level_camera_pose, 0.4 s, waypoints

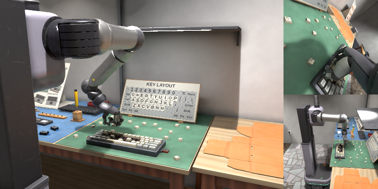R -129 380 1033, -1 100 -1, 97 0 -24, 13, tips 14 21 91, 14 57 91, 5 36 62, -9 34 56. Base. Camera 421, 0 22 97, 100 1 0
R468595508499600499597500476013t500500500i500500500m500500500r500500500 B500500500

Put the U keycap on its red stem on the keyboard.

R465598538499600499599501511013
